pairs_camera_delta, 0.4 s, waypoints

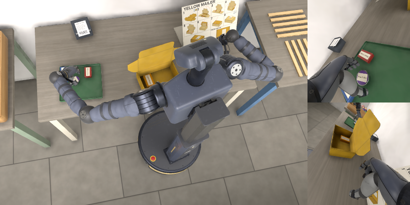R 322 -305 1583, -6 36 93, -99 -17 1, 49, tips 15 3 125, 15 90 126, 6 44 74, -10 40 66, -21 39 60. L -502 -154 1610, -6 35 94, -34 87 -35, 76, tips 15 -1 124, 21 -92 125, 4 -92 125, -13 -93 122, -27 -93 108. Base. Camera 1534, 6 -35 -94

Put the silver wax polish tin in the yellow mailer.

R: position x=+0 y=+0 z=+0 rotation rx=+0.1 ry=-0.1 rz=-0.2 grip=-1 thumb thumb_x=+0 thumb_y=+0 thumb_z=+0 index index_x=+0 index_y=+0 index_z=+0 middle middle_x=+0 middle_y=+0 middle_z=+0 ring ring_x=+0 ring_y=+0 ring_z=+0 little little_x=+0 little_y=+0 little_z=+0 | L: position x=-2 y=+9 z=+25 rotation rx=+0.0 ry=-0.1 rz=+0.1 grip=+1 thumb thumb_x=+0 thumb_y=+0 thumb_z=+0 index index_x=+0 index_y=+0 index_z=+0 middle middle_x=+0 middle_y=+0 middle_z=+0 ring ring_x=+0 ring_y=+1 ring_z=+0 little little_x=+0 little_y=-2 little_z=+0 | base forward=+0 left=+0 turn_left=+0.0
